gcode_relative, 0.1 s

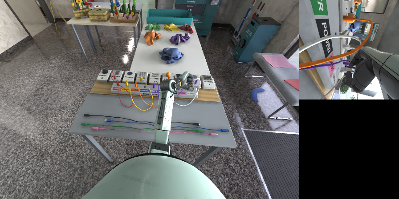R 744 -217 82, 10 -86 -51, 99 6 10, 1, tips 22 41 129, 24 68 132, 8 54 75, -14 52 67. Base. Camera 106 8 678, 63 7 -77, 11 -99 0

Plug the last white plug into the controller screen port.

G91 G1 X-0.6 Y-0.2 Z-2.9 A-0.8 B-1.6 C0.5 S0.0
